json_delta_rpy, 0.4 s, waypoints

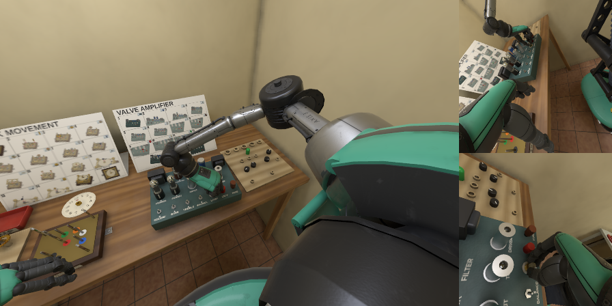R 377 -201 86, 1 0 -100, -66 -75 0, 6, tips 15 34 125, 24 55 126, 7 56 125, -10 40 66, -21 39 60. L 316 243 163, 0 0 -100, -26 97 0, 96, tips 15 12 123, 21 -106 124, 4 -106 125, -13 -107 122, -28 -104 102. Base. Head -37 42. Camera 74 -50 587, 58 -45 -68, -60 -80 1

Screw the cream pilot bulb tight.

{"right": {"position": {"x": 0.5, "y": 0.2, "z": -0.6}, "rotation": {"roll": 0.0, "pitch": 0.0, "yaw": -1.5}, "grip": 0.00, "thumb": {"thumb_x": 2.0, "thumb_y": 17.6, "thumb_z": -6.2}, "index": {"index_x": -1.9, "index_y": -6.1, "index_z": -2.7}, "middle": {"middle_x": -1.0, "middle_y": -6.0, "middle_z": -3.4}, "ring": {"ring_x": 0.1, "ring_y": -0.1, "ring_z": -4.9}, "little": {"little_x": 1.0, "little_y": 0.5, "little_z": -4.3}}, "left": {"position": {"x": 0.2, "y": 0.1, "z": -0.1}}}
